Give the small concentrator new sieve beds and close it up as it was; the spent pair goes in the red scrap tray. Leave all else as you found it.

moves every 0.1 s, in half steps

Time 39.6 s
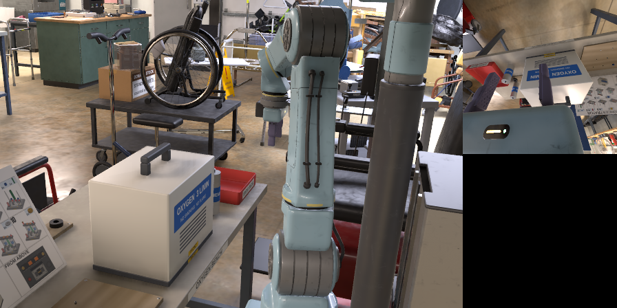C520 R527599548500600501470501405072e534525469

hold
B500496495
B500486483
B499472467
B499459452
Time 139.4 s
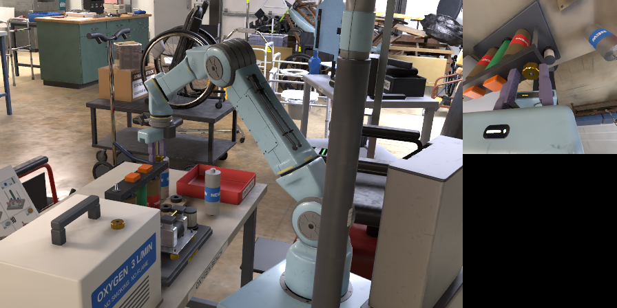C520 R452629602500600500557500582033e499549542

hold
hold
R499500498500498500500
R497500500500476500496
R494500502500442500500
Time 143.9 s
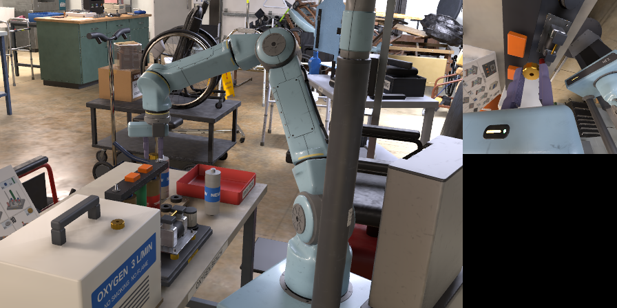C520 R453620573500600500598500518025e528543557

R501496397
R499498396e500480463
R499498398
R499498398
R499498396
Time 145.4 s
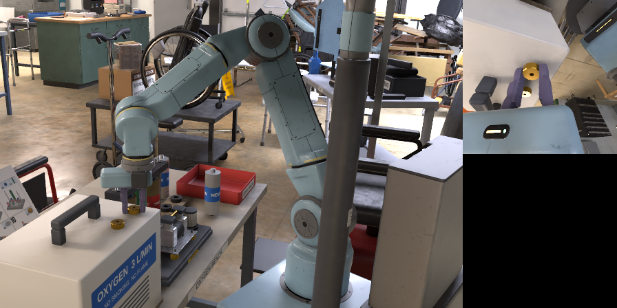C520 R452625500500600500598500518025e517535530

hold
hold
R500500500
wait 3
R500500500500500500532
hold
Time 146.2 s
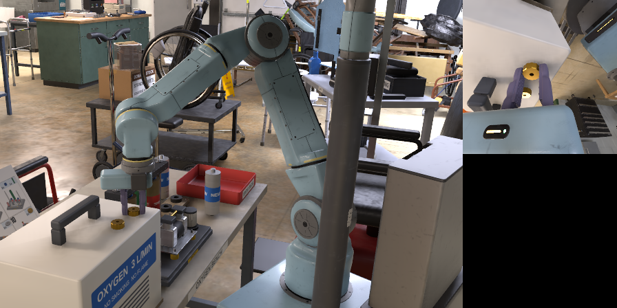C520 R452625500500600500598500518025e516535530

hold
hold
hold
hold
hold
R501494502
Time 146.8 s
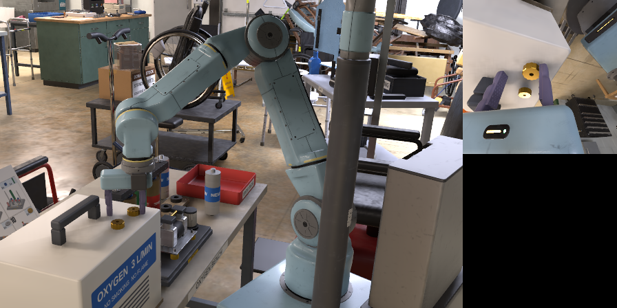C520 R452625500500600500598500518057e516535530

R505488504
R505478504
R502470506
R498474524500502500500
R496486548500506500500
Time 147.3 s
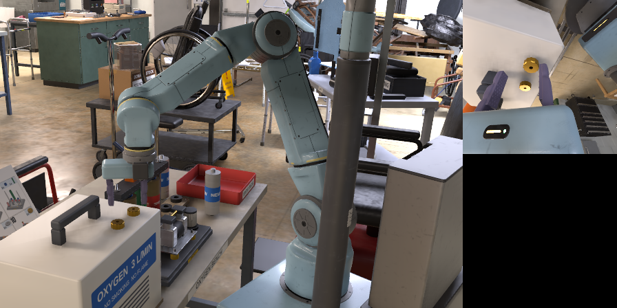C520 R453619502500600500598500517057e521533529

R493492575500512500500
R493492590500520500500
R491496599500524500500
R490498600500526500500
R488502601500526500500
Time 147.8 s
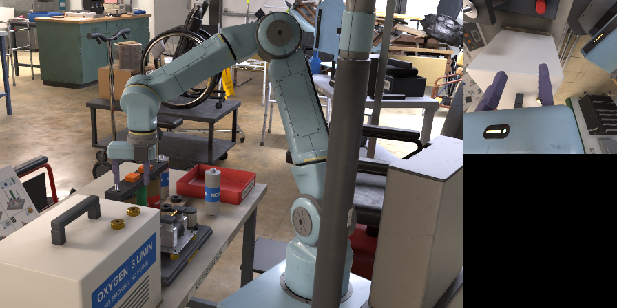C520 R451618527500600500600500499057e525534536

R489506603500526500500
R489510603502524499500
R490512600502524499500
R489514598500526500500
R489516598500524500500
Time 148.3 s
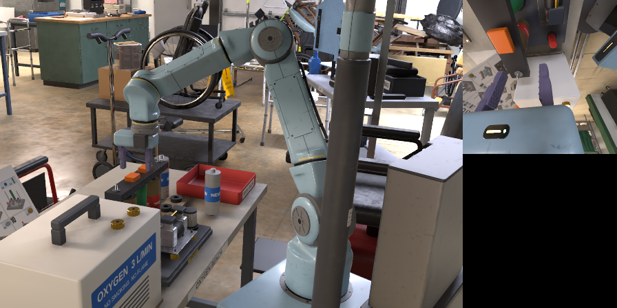C520 R448620554500600499597500475057e523539547

R491514584500516500500
R493512565501508502500
R497514540501504502500
R499520516
R500516503
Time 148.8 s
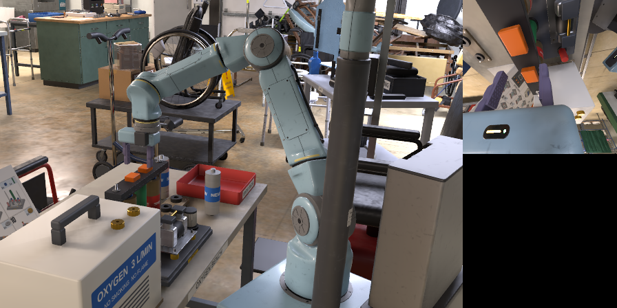C520 R447625569500600499594500467057e521544554

R500510500e499506508
R500506500e500504507
Re500502503
hold
hold
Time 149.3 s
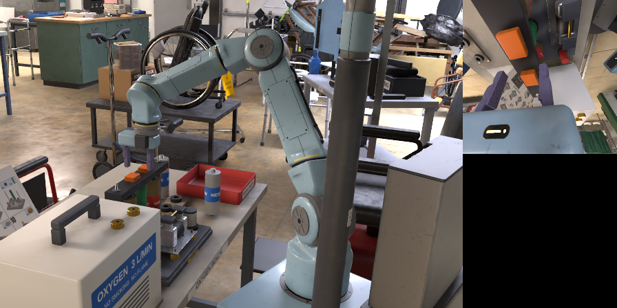C520 R447626569500600500594500467057e521545555

R500512500
R500524500
R498530501
R500528500
R500528500
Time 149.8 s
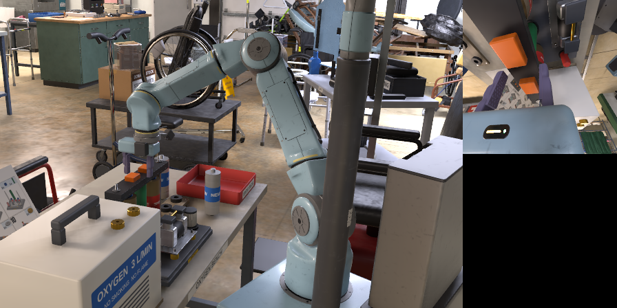C520 R447632569500600500594500467057e519546557

R500528500
R496518501
R493508500502500499500
hold
R498502501500500500500
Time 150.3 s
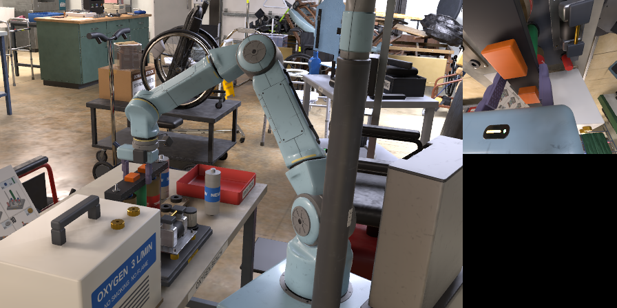C520 R446636569500600500594500467057e517548558

hold
hold
R500500500500500500460
R500500500500500500460
R500500500500500500460
